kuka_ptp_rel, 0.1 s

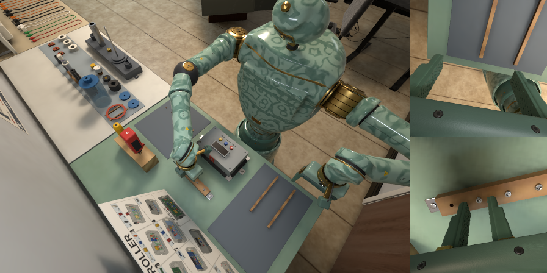R joints 108 2 -107 55 -103 95 -157, 606 -17 902, 0 1 -100, 0 100 1, 25. L joints 135 78 -112 131 141 -116 91, 375 334 986, 0 1 -100, 0 -100 -1, 90. Torso joints 248. Base. Camera 739 198 1616, -36 -35 -86, -70 72 0

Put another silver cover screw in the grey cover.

R: PTP_REL {A1 -0.09, A2 -0.21, A3 -0.02, A4 -0.41, A5 0.02, A6 0.04, A7 -0.20}
L: PTP_REL {A1 -0.04, A2 -0.01, A3 -0.01, A4 -0.07, A5 -0.04, A6 0.03, A7 -0.07}
